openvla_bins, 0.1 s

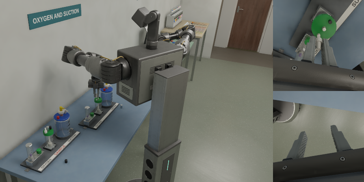R 153 -129 1946, -5 89 46, 0 -46 89, 52. L -297 33 1803, -6 89 46, 100 5 2, 14. Base. Camera 1052, 6 -89 -46

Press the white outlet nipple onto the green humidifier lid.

128 128 128 128 128 128 121 128 133 131 128 128 128 0 128 128 128
